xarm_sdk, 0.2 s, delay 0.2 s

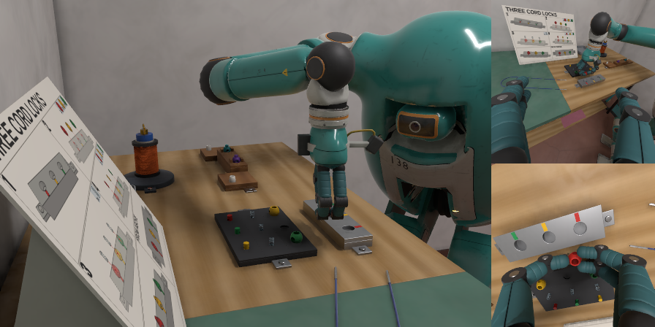R 490 -32 38, 0 0 -100, 76 65 0, 10, tips 0 -14 129, 12 13 130, -12 13 130. L 452 270 216, 36 -87 -33, -91 -41 8, 126, tips 0 75 145, 12 -74 147, -12 -74 147. Base. Camera 1120 312 338, -75 -60 -29, -62 78 -2
right.set_servo_cartesian([490.0, -32.0, 38.1, 180.0, 0.1, 130.4])
right.set_gripper_position(66)
right.move_thumb(0.0, -13.8, 128.5)
right.move_index(11.5, 13.1, 129.9)
right.move_middle(-11.5, 13.0, 129.9)
left.set_servo_cartesian([451.8, 270.1, 215.9, 165.9, -70.1, -52.4])
left.set_gripper_position(850)
left.move_thumb(0.0, 75.2, 145.4)
left.move_index(11.5, -74.1, 146.5)
left.move_middle(-11.5, -74.1, 146.5)
base.move(0.0, 0.0, 0.0)

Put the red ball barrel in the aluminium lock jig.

right.set_servo_cartesian([476.2, -1.4, 30.4, 180.4, -0.2, 143.5])
right.set_gripper_position(56)
right.move_thumb(0.0, -13.5, 128.2)
right.move_index(11.5, 12.3, 129.6)
right.move_middle(-11.5, 12.2, 129.5)
left.set_servo_cartesian([451.8, 270.1, 216.1, 165.9, -70.1, -52.5])
